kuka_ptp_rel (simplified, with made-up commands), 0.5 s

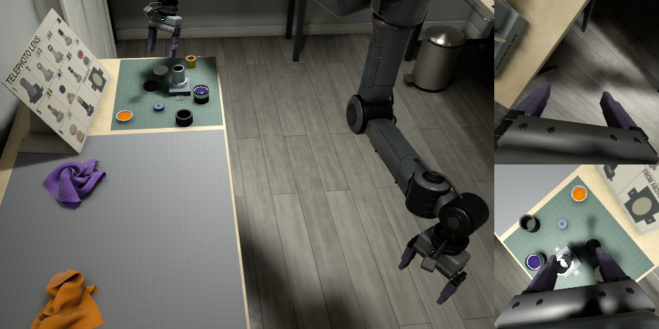R joints 60 90 -107 112 -25 -7 -117, 337 -443 158, 31 21 -93, 61 -79 3, 71. L joints 2 -2 73 102 27 -97 87, 152 621 127, 12 4 -99, 12 -99 -3, 94. Torso joints 599. Base. Camera 773 876 1008, -36 -60 -71, -87 49 4

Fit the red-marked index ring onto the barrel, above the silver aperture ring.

R: PTP_REL {A1 -0.96, A2 -18.92, A3 -4.37, A4 -24.17, A5 -1.86, A6 6.54, A7 -3.93}
L: PTP_REL {A1 0.00, A2 -0.05, A3 0.07, A4 -0.03, A5 -0.01, A6 0.06, A7 -0.06}
